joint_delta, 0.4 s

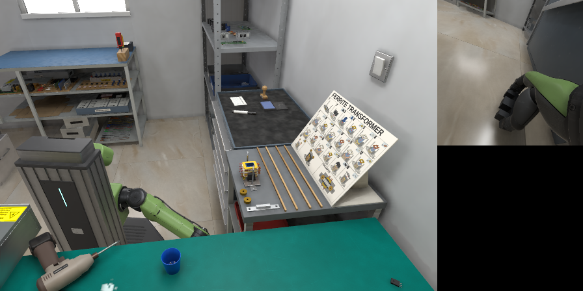R joints -57 63 78 24 69, 174 -489 36, 1 23 -97, 100 2 2, 59, tips 15 10 124, 23 84 125, 7 84 125, -11 42 56. Torso joints 38. Base. Camera -861 -653 1519, 84 8 -54, 9 -100 -1

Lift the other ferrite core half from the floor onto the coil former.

R504500505518449485t502536492i499481498m499481496r500500500 B500500500
